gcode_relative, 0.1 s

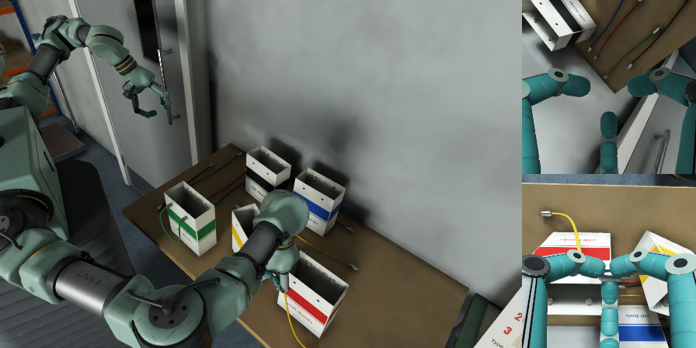R 497 -403 1080, 0 0 -100, 16 99 0, 10, tips 0 -13 131, 11 3 131, -13 8 133. L 436 199 1219, 45 -26 -85, -89 -5 -45, 40, tips 0 28 133, 24 -14 133, -24 -14 133. Base. Camera 227 -730 1801, 40 62 -68, 87 -49 6

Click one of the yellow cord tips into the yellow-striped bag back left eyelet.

T1 G91 G1 X4.9 Y-13.9 Z11.7 A-0.2 B-0.4 C0.0 S0.0
T2 G91 G1 X0.0 Y0.0 Z0.0 A0.0 B0.0 C0.0 S40.3
